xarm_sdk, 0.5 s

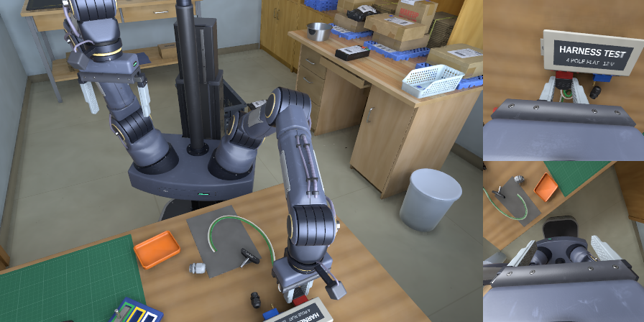R 371 -63 338, 0 0 -100, 0 -100 0, 110. L 600 355 39, 0 0 -100, 49 -87 0, 31. Base. Camera 973 265 697, -78 -7 -63, -10 100 1
right.set_servo_cartesian([371.1, -63.2, 338.0, 180.0, 0.0, 0.0])
right.set_gripper_position(850)
left.set_servo_cartesian([600.5, 355.3, 38.9, 180.0, -0.1, 29.5])
left.set_gripper_position(241)
base.move(0.0, 0.0, 0.0)

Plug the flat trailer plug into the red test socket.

right.set_servo_cartesian([371.4, -63.1, 337.8, 180.0, 0.0, 0.0])
left.set_servo_cartesian([600.3, 354.1, 41.8, 180.0, 0.2, 29.4])
left.set_gripper_position(434)
